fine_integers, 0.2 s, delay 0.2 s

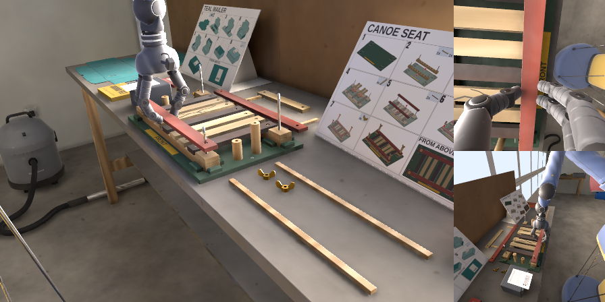R 583 -9 896, -1 0 -100, -100 0 1, 26, tips 0 -25 176, 15 24 178, -15 24 178. Base. Camera 256 -957 1244, 42 80 -43, 86 -50 -8
58265,-898,89577,22224,-22130,-78,2594,0,-2470,17612,1517,2369,17756,-1517,2379,17772,0,0,0

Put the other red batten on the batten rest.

58357,-920,94779,22216,-22125,-78,1114,0,-204,16689,1517,661,17128,-1517,568,17138,-6,-4,1
